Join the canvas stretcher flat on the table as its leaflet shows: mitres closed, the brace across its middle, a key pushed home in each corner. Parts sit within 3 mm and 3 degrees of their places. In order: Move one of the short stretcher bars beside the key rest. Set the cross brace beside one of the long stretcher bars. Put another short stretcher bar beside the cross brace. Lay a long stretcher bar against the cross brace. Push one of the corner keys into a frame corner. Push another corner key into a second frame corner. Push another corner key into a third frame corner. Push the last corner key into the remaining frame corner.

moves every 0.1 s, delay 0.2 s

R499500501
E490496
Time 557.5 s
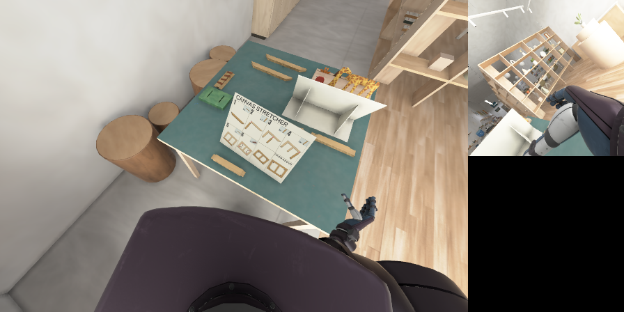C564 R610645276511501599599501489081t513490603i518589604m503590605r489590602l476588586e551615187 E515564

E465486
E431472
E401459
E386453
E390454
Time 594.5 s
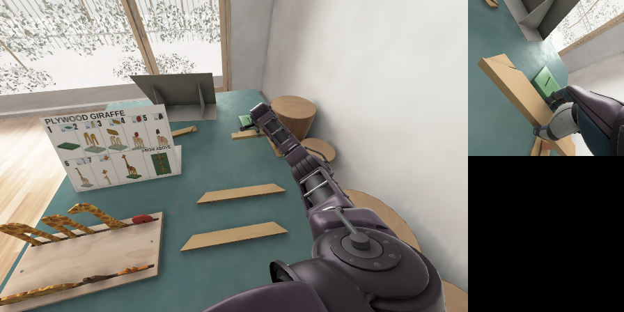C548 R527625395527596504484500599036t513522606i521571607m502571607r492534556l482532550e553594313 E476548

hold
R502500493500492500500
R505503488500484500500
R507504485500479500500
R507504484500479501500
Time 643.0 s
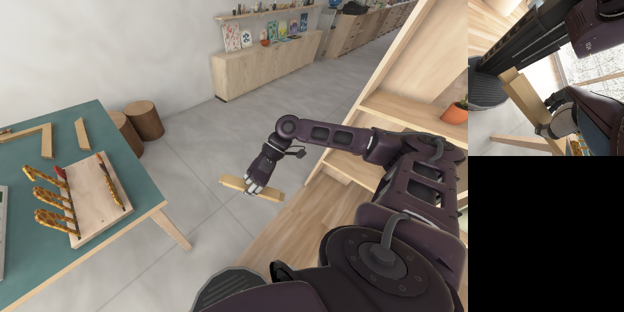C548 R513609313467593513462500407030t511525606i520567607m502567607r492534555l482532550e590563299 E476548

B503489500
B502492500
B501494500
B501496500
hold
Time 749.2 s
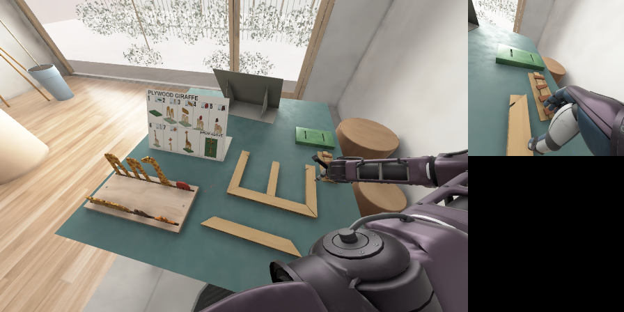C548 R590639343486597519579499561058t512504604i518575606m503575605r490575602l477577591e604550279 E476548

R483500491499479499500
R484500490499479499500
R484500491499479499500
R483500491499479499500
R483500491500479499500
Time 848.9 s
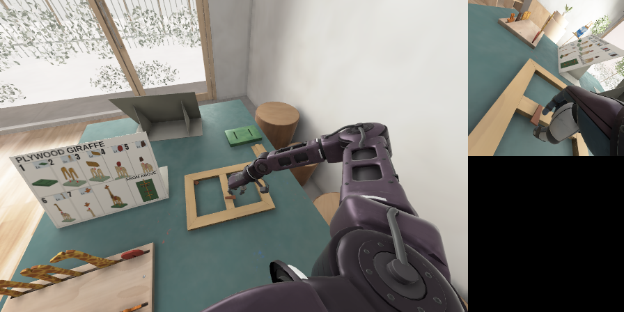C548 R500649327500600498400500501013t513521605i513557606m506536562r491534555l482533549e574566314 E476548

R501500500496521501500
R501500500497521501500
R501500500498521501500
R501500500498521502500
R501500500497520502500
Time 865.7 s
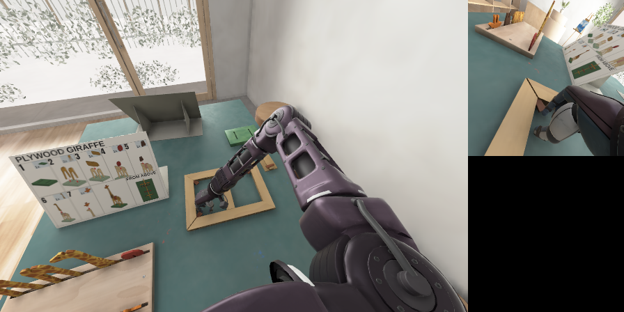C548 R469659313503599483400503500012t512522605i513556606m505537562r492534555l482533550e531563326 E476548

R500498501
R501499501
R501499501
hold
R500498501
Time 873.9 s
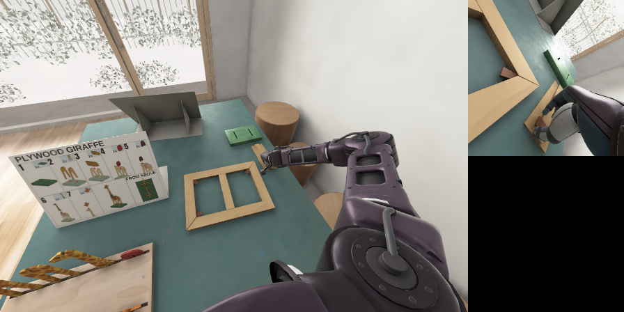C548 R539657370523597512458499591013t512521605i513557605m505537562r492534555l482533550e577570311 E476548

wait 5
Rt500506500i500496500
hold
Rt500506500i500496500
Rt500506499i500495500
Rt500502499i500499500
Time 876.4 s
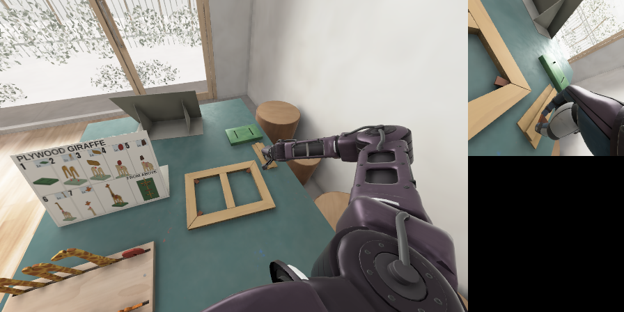C549 R538648369523597511458500591005t513527605i513554606m505537559r492534553l482533547e580564309 E476548

B473548511
B470553512
B469555513
B469555513
B470554513
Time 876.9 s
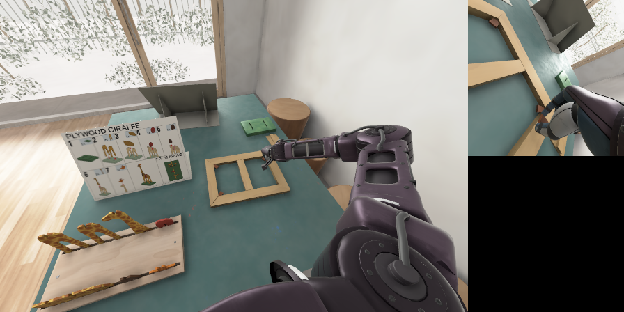C548 R538647370523597512458499591005t513527605i513554606m505537559r492534553l482533547e583564311 E476548

B472550511
B475544510
B480535508
B486526506
B492515504
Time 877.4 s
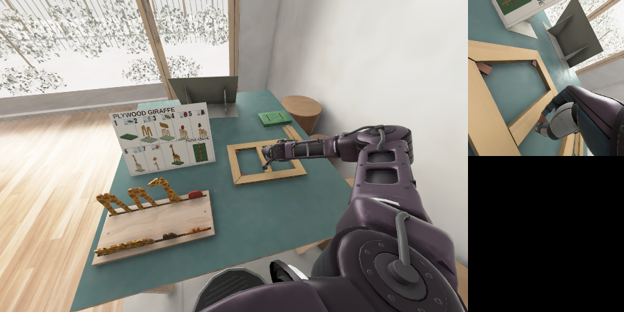C548 R539647370524596512458499591005t513527605i513554606m505537559r492534553l482533547e583565312 E476548

hold
hold
hold
hold
hold
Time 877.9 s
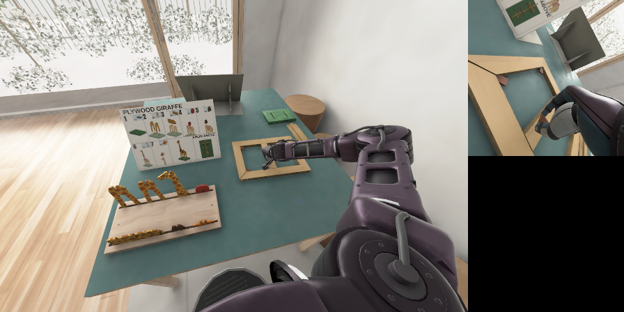C548 R539648370523597512458499591005t513527605i513554606m505537559r492534553l482533547e580564309 E476548

hold
hold
hold
R507500503500508500500
R515500506501516500500
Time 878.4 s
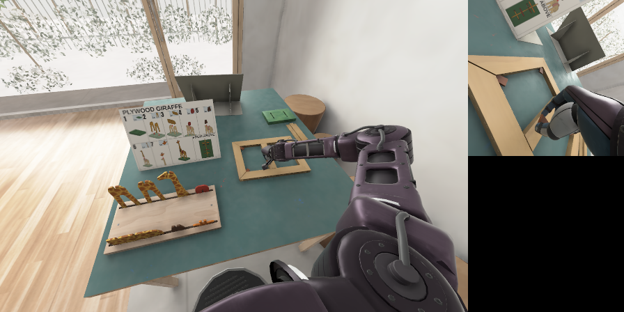C548 R539647370523597512458499591005t513527605i513554606m505537559r492534553l482533547e580564309 E476548

R520500508501520500500
R521500508501520500500
R521500508501521500500
R520500508500521499500
R520500508500521499500
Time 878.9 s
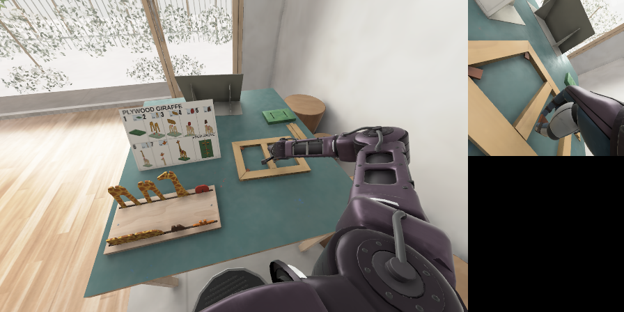C548 R547648373525597506483498599005t513527605i513554606m505537559r492534553l482533547e580566309 E476548

R520500508501520499500
R521500508501520500500
R520501508501520500500e490502507
R520504508501521499500
R518506508501521499500
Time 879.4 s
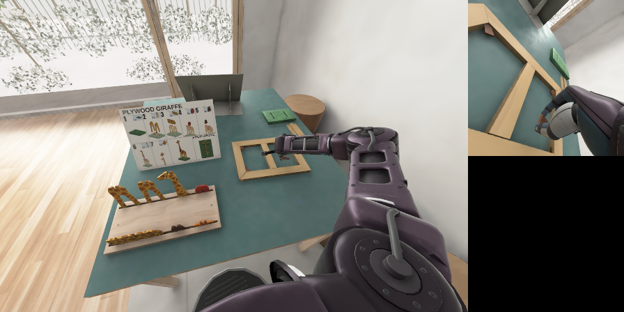C548 R557648377526597497519498598005t513527605i513554606m505537559r492534553l482533547e577567311 E476548

R518508507501520499500
R517510505501520499500
R515512503500518499500
R512515501500514500500
R509515499500508500500
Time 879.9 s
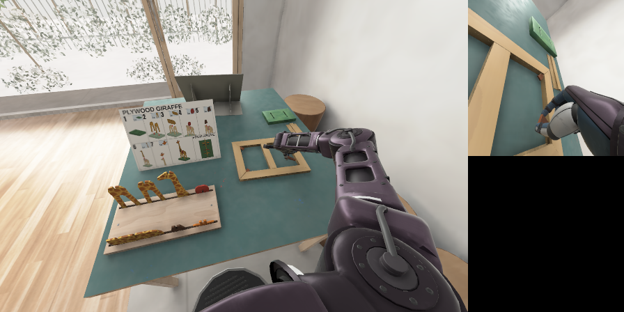C548 R567652381525596489552496586005t513527605i513554606m505537559r492534553l482533547e570571315 E476548

R506514497
R503508496501501499500
hold
hold
hold
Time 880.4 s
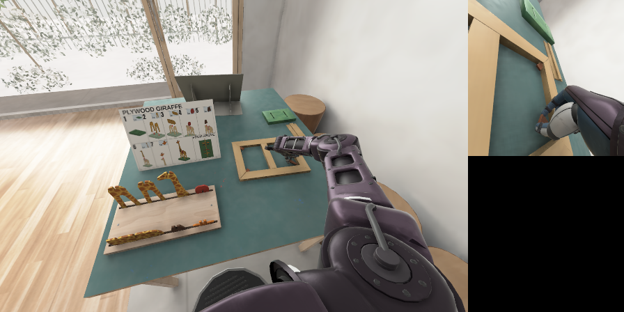C548 R570659381524596487560496580005t513527605i513554606m505537559r492534553l482533547e565576316 E476548

R502501498499500500500
R504501496498500500500
R503501496
hold
hold
hold
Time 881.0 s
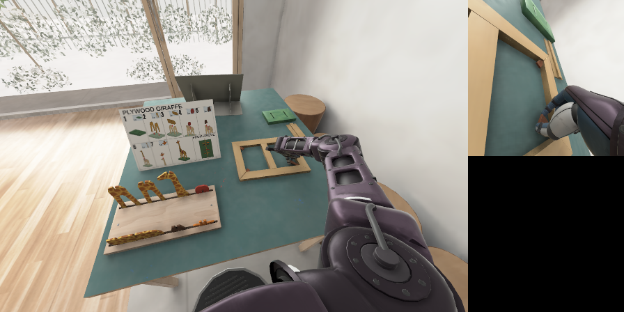C548 R571659380524596485560497580005t513527605i513554606m505537559r492534553l482533547e566577315 E476548

hold
R500498499
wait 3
R500499498
hold
R500499498
hold
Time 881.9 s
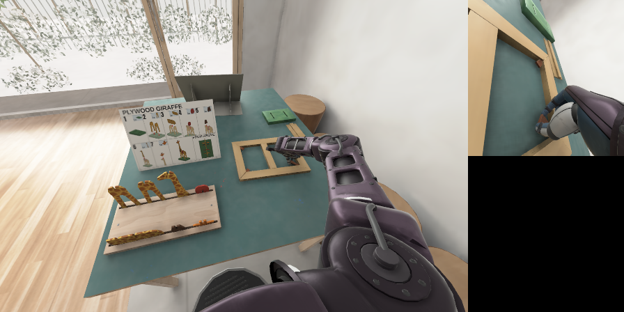C548 R572659379524596485560497580005t513527605i513554606m505537559r492534553l482533547e566576315 E476548

hold
R500500498
R501500497500499500500
hold
hold
hold
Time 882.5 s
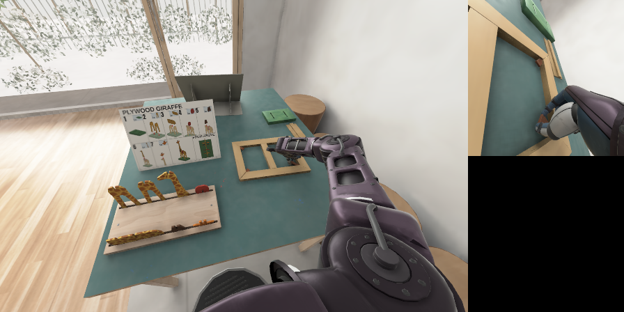C548 R572659379524596485560497580005t513527605i513554606m505537559r492534553l482533547e567576315 E476548

R502499498
R504499496
R506499495501501500500
R505499495
R503499497
hold
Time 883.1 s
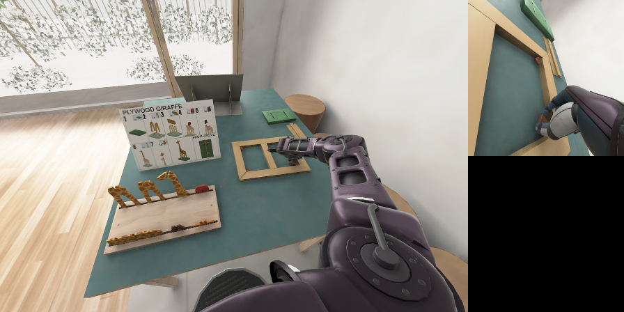C548 R574659378524596486560497580005t513527605i513554606m505537559r492534553l482533547e568576314 E476548

hold
hold
Rt500502499i500498499
Rt499500500i500499500
Rt500498500i500502500
Rt500496500i500504500
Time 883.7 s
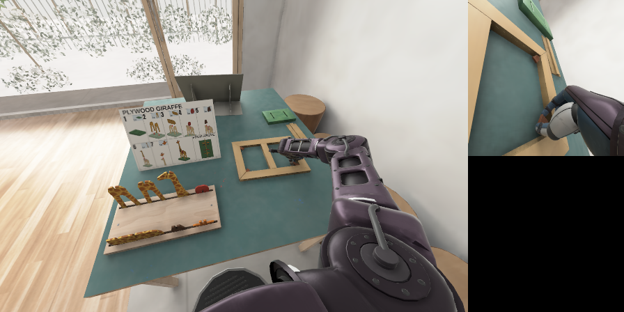C548 R574659377524596486560497580006t513527605i513554606m505537559r492534553l482533547e569576314 E476548

Ri500504500
Rt501496500i500502500m500500501
Rt500498500i499499500m500500502r500500502l500500501
hold
R497499500m500500502
R492499504r500500501l500500502
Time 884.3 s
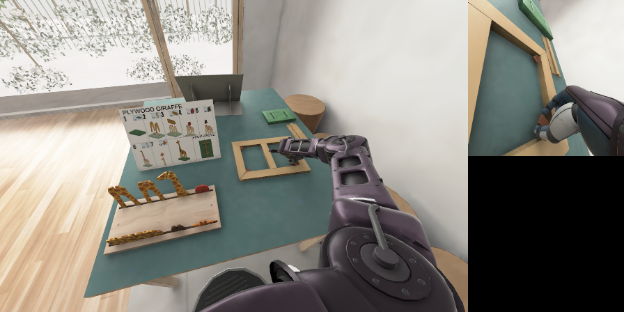C548 R574659377524596486560497580012t513522605i513557606m505537560r492534553l482533548e569576314 E476548

R491498506500497500500t500501500r500500501
R493499506501491501500m500500501
R497499504502485502500e509494497
R500499503502483503500
R500499503502482503500
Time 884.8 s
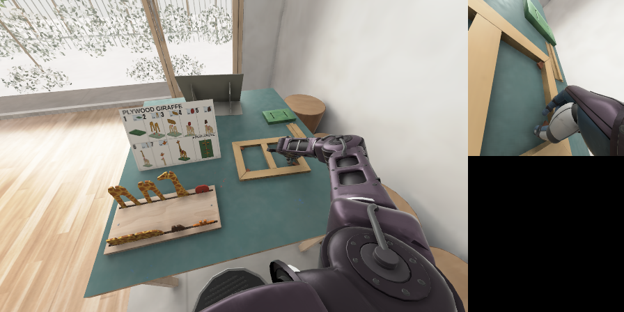C548 R572659380524596488554497584011t513523605i513557606m505536562r492534555l482533550e568576314 E476548

R500499503502482503500
R499499503502481503500
R500499503502482503500
R500499504502482503500
R500499504502482503500
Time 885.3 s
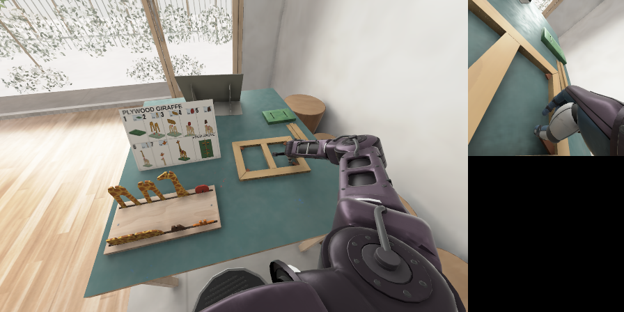C548 R572659382521598498525496597011t513523605i512557606m505536562r492534555l482533550e574574312 E476548

R500499503502485502500
hold
hold
hold
R499499499500500500500
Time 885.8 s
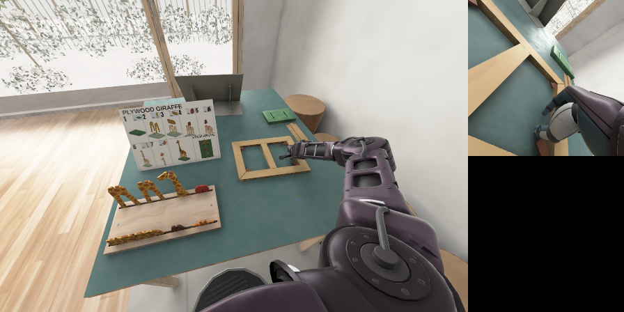C548 R572659384518598505504494600011t513523605i512557606m505536562r492534555l482533550e577573309 E476548

hold
R500499498
R501498498
R502498497
R503498496
R504498495
R504498496
R502499497
